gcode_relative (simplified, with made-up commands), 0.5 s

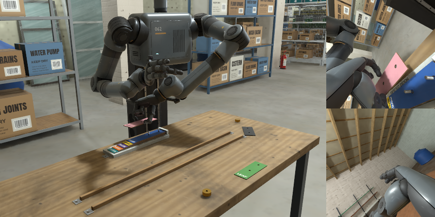R 473 -231 364, 86 51 6, 45 -82 36, 96, tips 17 -13 122, 29 106 123, 6 107 125, -18 107 121. L 203 -226 95, 14 -54 -83, 93 36 -7, 27, tips 16 -17 108, 27 -75 109, 6 -45 63, -13 -42 56. Base. Camera 1305 -817 525, -80 52 -28, 55 83 -2

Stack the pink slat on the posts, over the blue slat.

T2 G91 G1 X-4.6 Y-4.4 Z-13.9 A0.0 B-0.2 C-6.3 S11.0
T2 M100 (thumb) 1.0 0.7 0.1
T2 M100 (ring) -0.1 -1.0 0.1
